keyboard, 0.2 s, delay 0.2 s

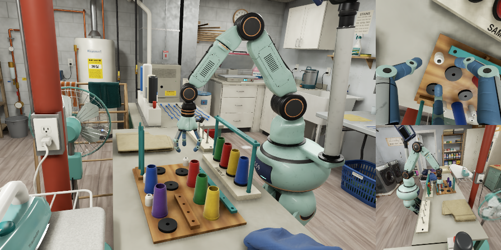R 15 425 1046, 1 100 1, 21 1 -98, 69, tips 0 -42 147, 37 21 147, -36 21 147. Base. Camera 525, 2 29 96, 100 -5 0

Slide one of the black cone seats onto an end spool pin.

> a3 f18 s26 q2
